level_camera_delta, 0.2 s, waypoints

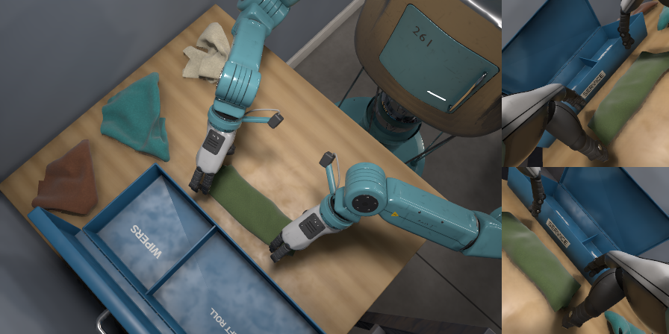R -66 860 258, -1 100 -2, -55 -2 -83, 89, tips 15 -5 125, 22 99 125, 4 99 125. L 96 861 116, -1 100 -1, 81 1 59, 88, tips 15 5 125, 21 -98 125, 4 -98 126. Base. Camera 1773, 1 96 29, 100 -1 0

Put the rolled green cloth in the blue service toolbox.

R500502498502504499501t500500500i500500500m500500500 L498500502501497499499t500499500i501500500m500500500 B500500500
